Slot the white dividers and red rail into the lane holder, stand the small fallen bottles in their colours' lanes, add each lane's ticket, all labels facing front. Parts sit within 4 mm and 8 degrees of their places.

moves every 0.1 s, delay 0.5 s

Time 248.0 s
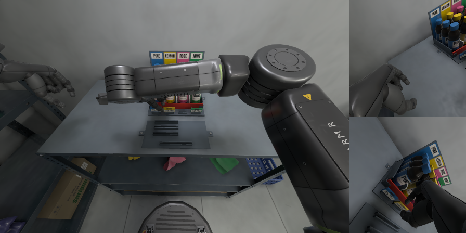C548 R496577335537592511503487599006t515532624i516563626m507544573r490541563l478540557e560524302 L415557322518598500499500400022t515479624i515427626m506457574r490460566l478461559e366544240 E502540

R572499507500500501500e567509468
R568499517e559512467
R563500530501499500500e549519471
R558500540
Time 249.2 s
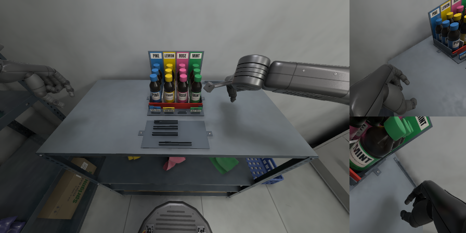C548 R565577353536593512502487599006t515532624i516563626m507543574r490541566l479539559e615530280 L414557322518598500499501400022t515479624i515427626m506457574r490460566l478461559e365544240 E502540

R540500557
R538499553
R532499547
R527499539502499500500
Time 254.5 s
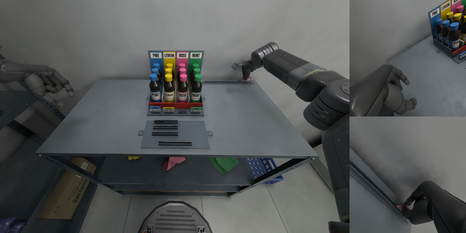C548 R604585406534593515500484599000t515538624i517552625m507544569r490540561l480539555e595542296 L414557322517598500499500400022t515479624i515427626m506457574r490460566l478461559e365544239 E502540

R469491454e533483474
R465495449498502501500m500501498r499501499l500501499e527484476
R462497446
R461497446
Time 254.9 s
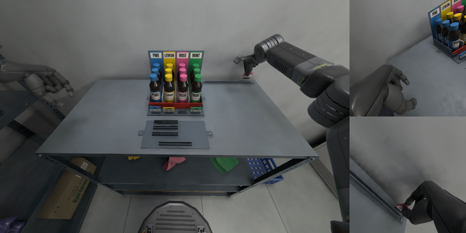C548 R603578404534593515500484599000t515538624i517552625m507544566r491540558l479539553e596540296 L414557322518598500499500400022t515479624i515427626m506457574r490460566l478461559e365544239 E502540

R461497446498501500500r500501499l500501499
R462497447e508491488
R462497446498502500500e505489491
R462497446498502500500e502489494
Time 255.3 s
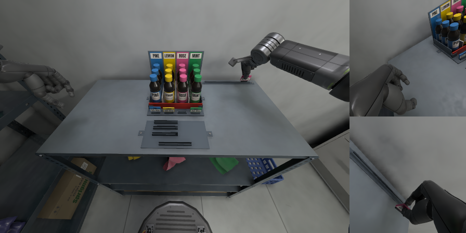C548 R591575388534593514502485599000t515538624i517552625m507544563r490541557l479540552e608534287 L414557322518598500499500400022t515479624i515427626m506457574r490460566l478461559e365544239 E502540

R462497446e499490497
R461497447497501500500e494490502
R459496448e488487506
R455496452497501500500e481485512
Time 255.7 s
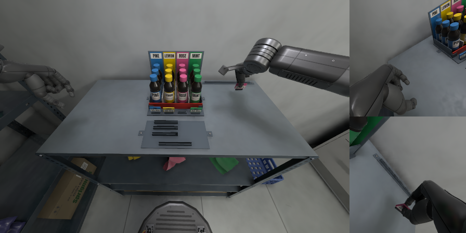C547 R575574366535593512503486599000t515538624i517552625m507545563r490542556l478541551e614530280 L414557322518598500499500400022t515479624i515427626m506457574r490460566l478461559e365544239 E502540

R450497460e469485520
R444498469498502500500e459486527
R439498481498502500500e448487531
R437499490e441488530
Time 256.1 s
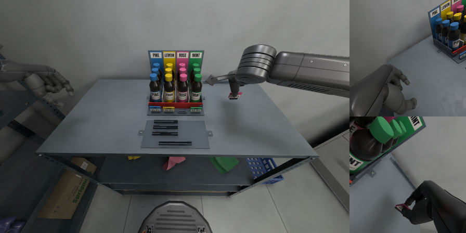C548 R561573347535593510504488599000t515538624i517552625m507545563r490542556l478542551e613526280 L414557322518598500499501400022t515479624i515427626m506457574r490460566l478461559e365544239 E502540

R435499498498501501500
R436499503498501501500
R438499510498501501500
R447502516499501500500
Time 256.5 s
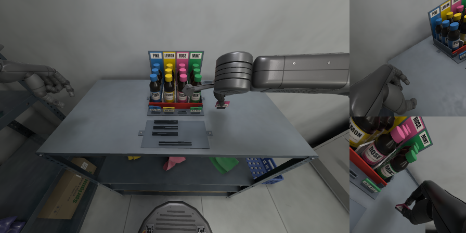C548 R541572334535593508506490599000t515538624i517552625m507545563r490542556l478542551e599520288 L414557322517598500499500400022t515479624i515427626m506457574r490460566l478461559e365544240 E502540

R466512521e461507510
R486521520
R500523514500500501500
R503518505
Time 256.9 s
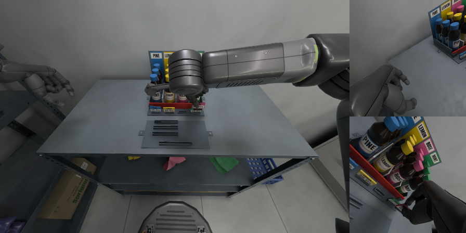C548 R520572334535593505508492599000t515538624i517552625m507545563r490542556l478542551e582518296 L414557322517598500499500400022t515479624i515427626m506457574r490460566l478461559e366544240 E502540

R502510500
R501503499501500500500
hold
R501499499
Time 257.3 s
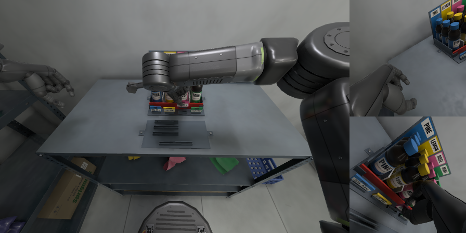C548 R508577342536593503508493599000t515538624i517552625m507545563r490542556l478542551e567521300 L415557322518598500499500400022t515479624i515427626m506457574r490460566l478461559e366544240 E502540

Rt502512496i502490496r500501500
R502501498501499500500
R502503497502497501500
R502504497502497501500
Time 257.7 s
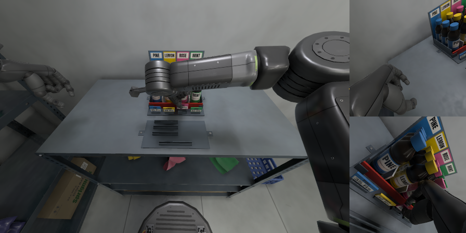C548 R508581342535594504509493599000t515538624i517552625m507545563r490542556l478542551e566524301 L415556322517598500499501400022t515479624i515427626m506457574r490460566l478461559e366544240 E502540

R501503498
R501503499
R501505499
R501505499
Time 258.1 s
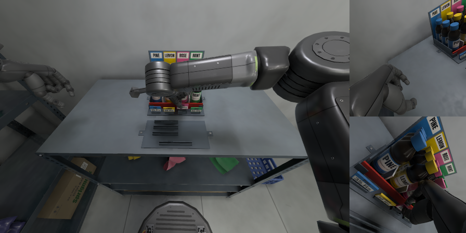C548 R508582342535594505507492599000t515538624i517552625m507545563r490543556l478542551e567524301 L415557322518598500499500400022t515479624i515427626m506457574r490460566l478461559e366544240 E502540

R501505499
R501503499
hold
hold
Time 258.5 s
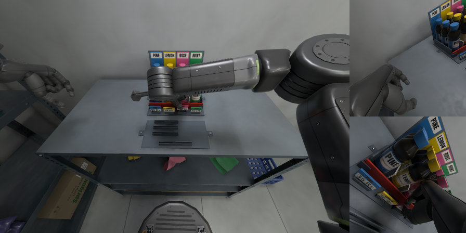C548 R508584342534594507506491599000t515538624i517552625m507545563r490543556l478542551e568525302 L415557322518598500499500400022t515479624i515427626m506457574r490460566l478461559e366544240 E502540

R501500499t502510497i501490497
Rt501505499i500496499
Rt500499500i500500499
R501501499t500499500i500501500
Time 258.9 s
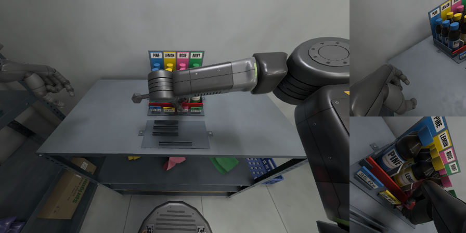C548 R508585342534594507506491599000t515538624i517552626m507545563r490543556l478542551e568526302 L415557322518598500499500400022t515479624i515427626m506457574r490460566l478461559e366544240 E502540

R501500499t500499500i500503500
R501498499t501499499i500505500
R502487498t501497500i500507500
R505475496t500494499i498517500m500499505r500498503l500500503
R520465487500499504500t500495500m500499506r500499503l500499503e527482489
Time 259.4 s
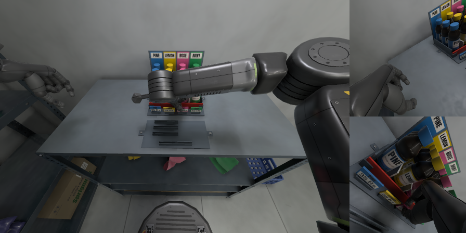C548 R508585342534594507506491599000t515536625i517552626m507545563r490543556l478542551e568526302 L415557322518598500499500400022t515479624i515427626m506457574r490460566l478461559e366544240 E502540

R539463477499499508500t500498500i499506499r500498507l501498506e552481481
R556464468499499511500i500498500m500498504r500500504l500499503e573485472
R563468464498498512500m500498504r500500504e579493464
R564470463498498512500t500501500r500500502l500500502
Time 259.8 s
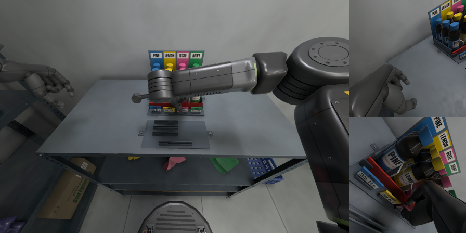C548 R508583342534594506506491599001t515534624i517555626m507545563r490543556l478542551e568524301 L415557322518598500499500400022t515479624i515427626m506457574r490460566l478461559e366544239 E502540

R564471463498498512500
R566474466498498512500m500501502r500500502
R571477472498498513500r500500502l500500502
R575483482497499513500r500499501e564533426
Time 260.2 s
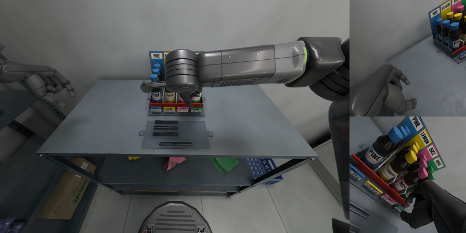C548 R522570334525597506505492600008t515530624i516564626m507543569r490541562l478540556e592519292 L415557322518598500499500400022t515479624i515427626m506457574r490460566l478461559e366544240 E502540

R578488491497499513500m499501501r500499501e552537425
R579493500497499513500l501499501e539537429
R577497505498499512500
R567499507499499510500
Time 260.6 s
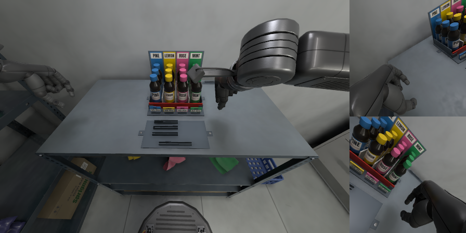C548 R545561321509599505503495600006t515531624i516563626m507542572r490541565l478540558e620525271 L414557322518598500499500400022t515479624i515427626m506457574r490460566l478461559e365544240 E502540

R551500506499499508500
R530500503
hold
hold
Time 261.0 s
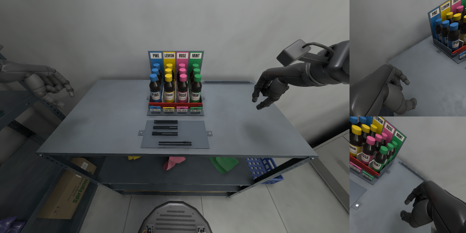C548 R573556318492600502502498600007t515531624i516563626m506543574r490540566l479539560e636538245 L414557322518598500499501400022t515479624i515427626m506457574r490460566l478461559e365544240 E502540

hold
hold
hold
hold
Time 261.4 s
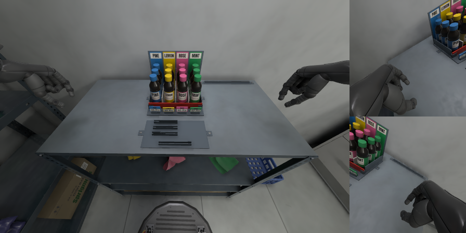C548 R590557320482598500501500600007t515531624i516563626m506543574r490540566l479539560e638543237 L414556322517598500499501400022t515479624i515427626m506457574r490460566l478461559e365544240 E502540

R499500501
hold
hold
hold
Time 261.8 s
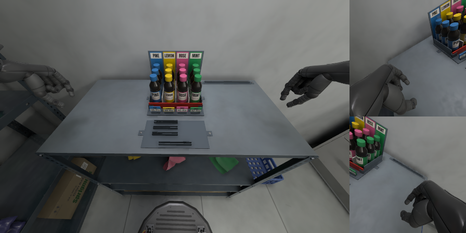C548 R590557320483598500501500600007t515531624i516563626m506543574r490540566l479539560e638543237 L414556322517598500499501400022t515479624i515427626m506457574r490460566l478461559e365544240 E502540

hold
hold
hold
hold
hold
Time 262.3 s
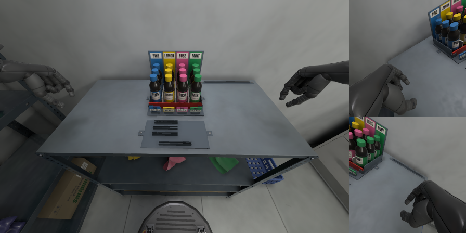C548 R589557320483598500501500600007t515531624i516563626m506543574r490540566l479539560e638543237 L414556322517598500499501400022t515479624i515427626m506457574r490460566l478461559e365544240 E502540

hold
hold
hold
hold
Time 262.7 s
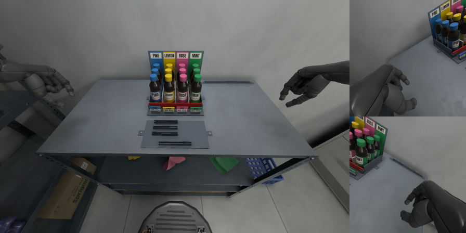C548 R589557320483598500501500600007t515531624i516563626m506543574r490540566l479539560e638543237 L414556322517598500499501400022t515479624i515427626m506457574r490460566l478461559e365544240 E502540

hold
hold
hold
hold
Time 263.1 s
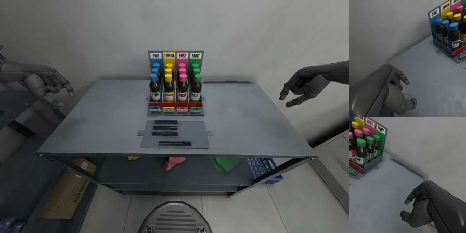C548 R589557320483598500501500600007t515531624i516563626m506543574r490540566l479539560e638543237 L414556322517598500499501400022t515479624i515427626m506457574r490460566l478461559e365544240 E502540

done
